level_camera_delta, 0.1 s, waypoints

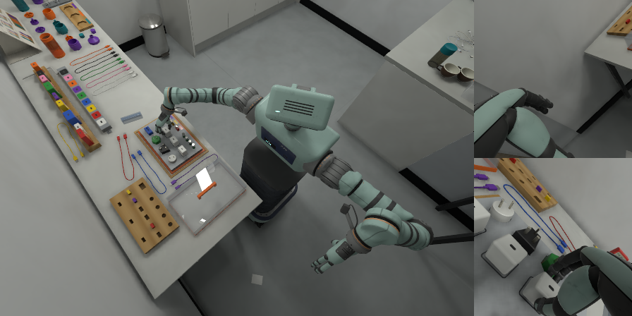R -311 960 616, 1 100 -1, -74 0 -67, 27, tips 12 18 105, 20 57 106, 6 57 105. L 312 713 27, 0 100 0, 72 0 69, 81, tips 13 10 103, 18 -89 104, 3 -90 105. Base. Camera 1019, 5 90 44, 100 -6 0

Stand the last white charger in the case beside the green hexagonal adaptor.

R501495499501500501513t501493500i500510500m500509500 L500500500500500500500 B500500499
